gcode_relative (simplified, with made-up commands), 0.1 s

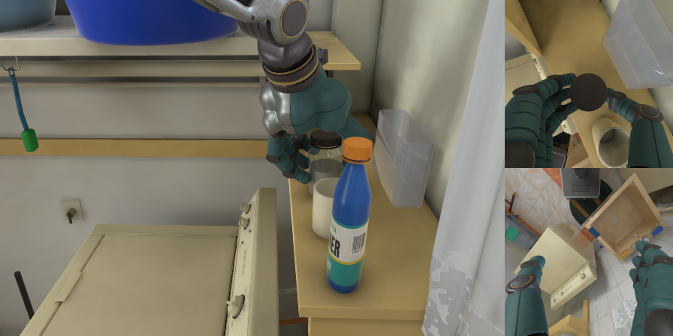R 640 107 232, 0 0 -100, 0 100 0, 202, tips 0 -119 232, 37 116 235, 0 116 235, -37 116 235. L 220 1110 80, -8 53 -84, 94 32 11, 64, tips 0 43 230, 37 -39 233, 0 -49 235, -37 -36 233. Camera 659 514 425, -67 60 -44, 67 74 -1

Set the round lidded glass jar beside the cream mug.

T1 G91 G1 X0.0 Y-0.1 Z0.0
T2 G91 G1 X0.1 Y-0.1 Z-1.0 A0.0 B0.0 C0.0 S48.9
